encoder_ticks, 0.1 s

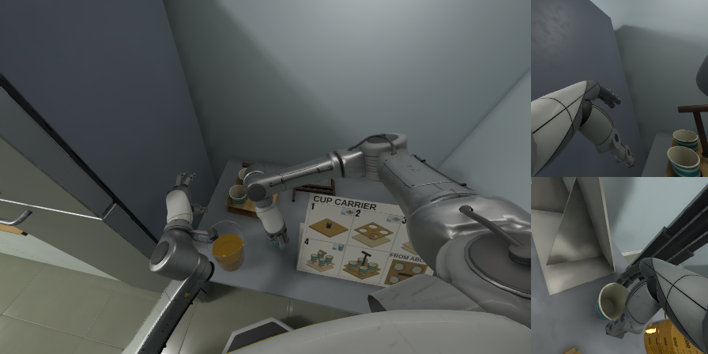R joints 57 41 -82 110 91 -91 -105, 436 -160 90, 10 -8 -99, -99 -12 -9, 77, tips 11 4 134, 26 97 136, 7 98 136, -11 44 72. L joints 2 17 -43 118 -47 -49 80, 558 65 252, 67 -32 -67, -74 -20 -64, 99, tips 9 7 134, 26 -108 135, 7 -109 135, -11 -44 71. Torso joints 872. Base. Head -17 49. Camera 130 -24 768, 63 -19 -75, -29 -96 0
2693,2514,1117,3303,3081,1018,853,77,11,4,134,26,97,136,7,98,136,-11,44,72,2074,2242,1555,3393,1512,1494,2958,99,9,7,134,26,-108,135,7,-109,135,-11,-44,71,872,0,0,2048,1853,2602

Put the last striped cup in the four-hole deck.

2682,2505,1109,3286,3064,1028,843,61,12,10,134,26,92,136,7,92,136,-11,44,71,2073,2242,1555,3393,1512,1495,2958,99,9,7,134,26,-108,135,6,-110,135,-11,-44,71,872,0,0,2048,1853,2602
